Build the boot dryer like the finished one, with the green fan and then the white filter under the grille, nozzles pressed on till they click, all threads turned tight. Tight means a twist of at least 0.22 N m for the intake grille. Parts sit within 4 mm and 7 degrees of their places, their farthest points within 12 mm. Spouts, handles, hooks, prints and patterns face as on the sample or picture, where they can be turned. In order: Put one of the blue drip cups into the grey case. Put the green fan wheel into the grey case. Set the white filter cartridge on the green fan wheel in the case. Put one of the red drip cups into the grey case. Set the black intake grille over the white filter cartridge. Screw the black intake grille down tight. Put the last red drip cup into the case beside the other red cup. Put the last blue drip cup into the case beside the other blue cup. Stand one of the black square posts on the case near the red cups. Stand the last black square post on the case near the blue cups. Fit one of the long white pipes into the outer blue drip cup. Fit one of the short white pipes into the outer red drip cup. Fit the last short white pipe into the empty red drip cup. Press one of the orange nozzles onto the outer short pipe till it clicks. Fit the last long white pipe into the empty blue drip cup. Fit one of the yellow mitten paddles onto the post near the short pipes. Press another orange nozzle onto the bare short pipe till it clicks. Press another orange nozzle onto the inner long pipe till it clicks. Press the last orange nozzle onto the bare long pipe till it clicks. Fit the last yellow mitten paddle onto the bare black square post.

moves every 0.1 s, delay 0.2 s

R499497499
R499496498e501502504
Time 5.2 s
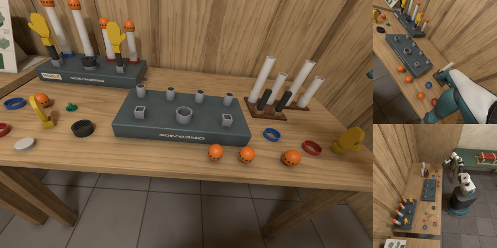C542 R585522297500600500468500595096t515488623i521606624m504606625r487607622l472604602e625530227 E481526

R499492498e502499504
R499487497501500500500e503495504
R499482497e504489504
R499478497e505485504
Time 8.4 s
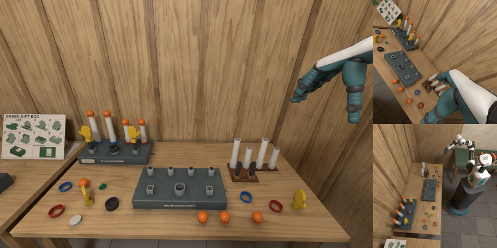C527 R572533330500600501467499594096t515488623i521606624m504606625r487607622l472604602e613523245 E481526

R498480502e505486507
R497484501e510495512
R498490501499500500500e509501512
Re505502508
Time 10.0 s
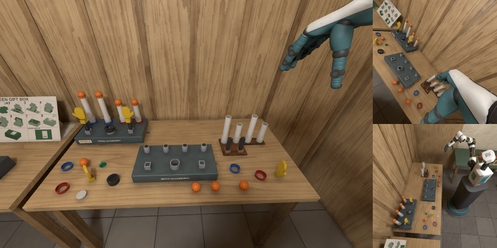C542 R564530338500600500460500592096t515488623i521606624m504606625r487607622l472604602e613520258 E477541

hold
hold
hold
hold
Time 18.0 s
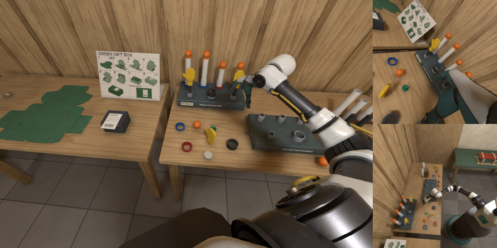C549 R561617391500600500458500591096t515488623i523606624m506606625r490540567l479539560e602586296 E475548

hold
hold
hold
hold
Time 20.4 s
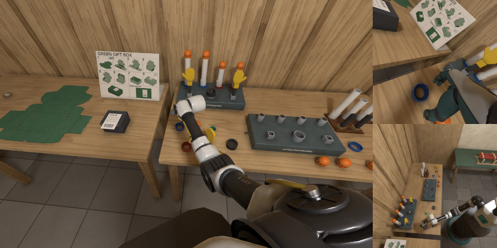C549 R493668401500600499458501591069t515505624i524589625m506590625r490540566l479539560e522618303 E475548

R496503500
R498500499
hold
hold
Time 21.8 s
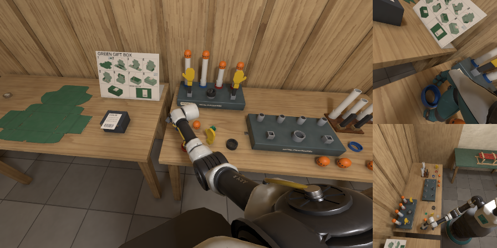C549 R490678401500600500459500591069t515505624i524589625m506590625r490540566l479539560e519617303 E475548

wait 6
Rt500505500i500495500m501495500
hold
Ri500495500m500495500
Rt500504500i500495500m500495500
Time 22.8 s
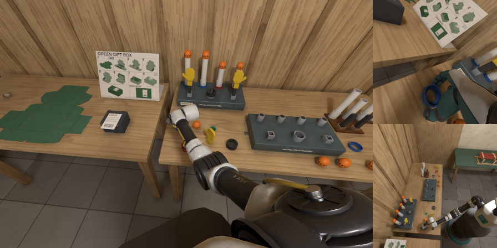C549 R490679401500600500459500591065t515507624i524587625m506587625r490540566l479539560e519617303 E475548

Rt500504500i500495500m500495500
Rt500504500i500495500m500495500
Rt500504500i500495500m500495500
Rt500501500i500499500m500499500
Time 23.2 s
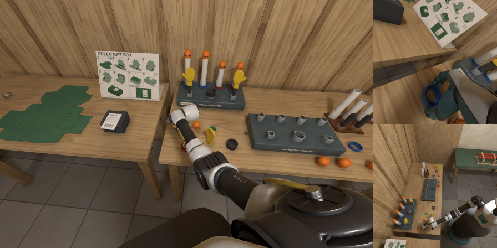C549 R490679401500600500459500591054t515511624i524581625m506581625r490540566l479539560e519617303 E475548

Rt500508499i500497500m500497499r500500499l500500499
Rt501516498i499494499m500494498r500500497l500500497
Rt501520497i499491499m500492498
Rm500491498r500500497l501500497
R501491499500501500500t501519497i499489499m500490498r500500497l501501498
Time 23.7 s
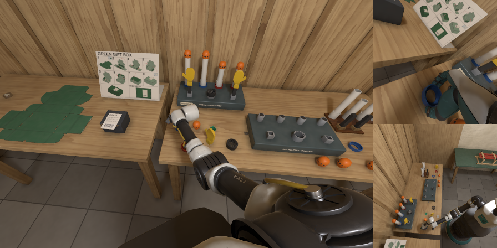C549 R490679401500600500459500591051t515513624i524580625m506579625r490540564l479539558e519617303 E475548

R502479499500502500500l501501498
R509465499500503500500r500500497l500500498
R520456499500505500500
R533454499500506500500r500501497l500500498
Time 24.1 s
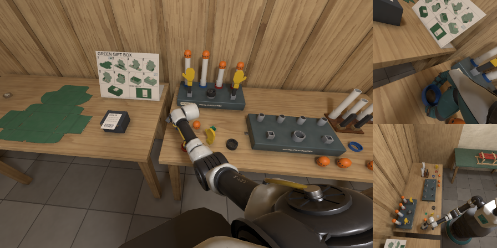C549 R491674401500600500460500592051t515513624i524579625m507579625r490540561l479540555e520618302 E475548

R543460499500507500500
R551466500500507500500
R555473500499508500500r500501498l500501499
R556477500499507500500
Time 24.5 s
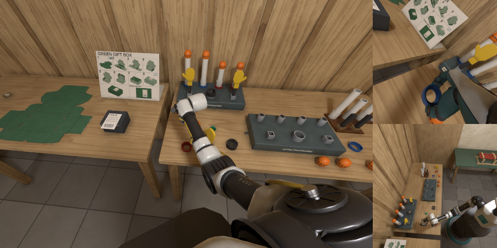C549 R504659401500600501467499595051t515513624i524579625m507579625r490541558l479540553e531621301 E475548

R557480500500507500500
R558483499500507500500r499501499l500501499
R559484500500508500500
R559487500500508500500
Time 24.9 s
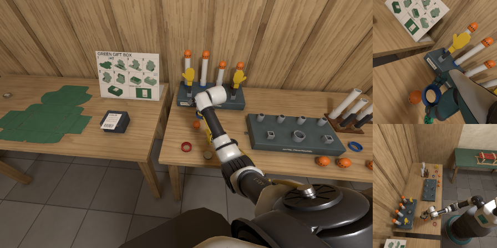C549 R525651402500600500476500597050t515513624i524579625m507579625r490542556l478541552e548621302 E475548

R559488500500507500500
R560490500500507499500
R560492500500507499500
R560494500500507500500
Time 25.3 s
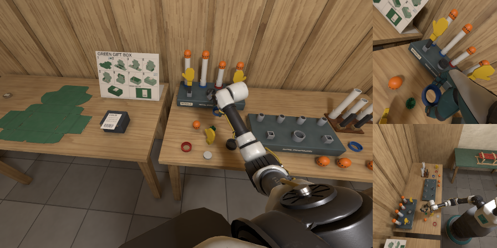C549 R548647402500600500486500599050t515513624i524579625m507579625r490542556l478542551e566616301 E475548

R560495499500507500500
R561496499500508500500
R561497500500508500500
R559499500500507500500
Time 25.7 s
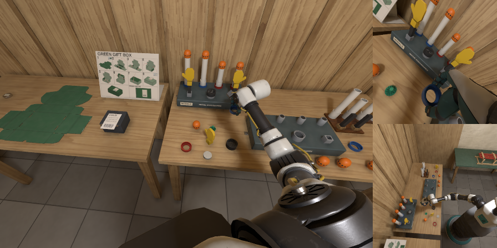C549 R570645403500600500495500600050t515513624i524579625m507579625r490542556l478542551e582607299 E475548

R556502500500507499500
R549504500501506499500
R539506499501505500500
R528506499500504500500
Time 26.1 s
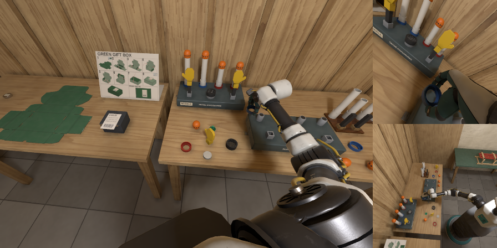C549 R592646403500600500505500600050t515513624i524579625m507579625r490542556l478542551e590600298 E475548

R517507498
R508505499
R502503499
hold
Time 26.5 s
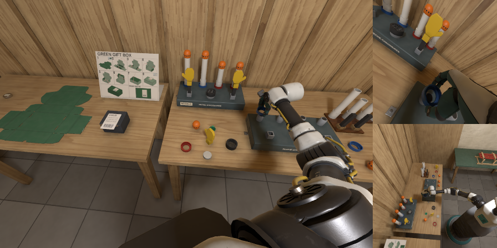C549 R603649403500600500510500600050t515513624i524579625m507579625r490542556l478542551e590599299 E475548

R499499499t502520497r500501500
hold
hold
hold
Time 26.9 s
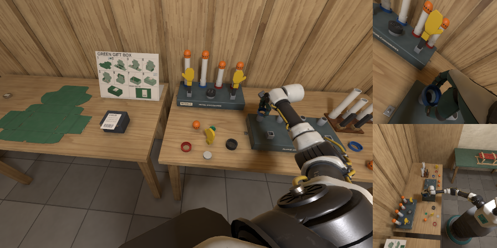C549 R603650404500600500509500600050t515513624i524579625m507579625r490543556l478542551e590599299 E475548

hold
hold
R498498498
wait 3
R499502499
R499506499
